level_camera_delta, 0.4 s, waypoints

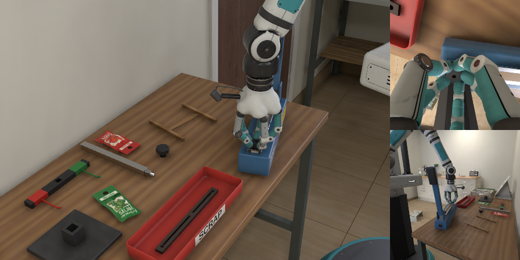R 130 645 941, 0 100 0, 89 0 45, 19, tips 0 -18 144, 13 -11 145, 13 9 144, -4 17 145, -18 -1 143. Base. Camera 731, -1 54 84, 100 3 0

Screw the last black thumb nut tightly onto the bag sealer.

R500500499500502500503t500498500i501499500m502501501r500502500l498501500
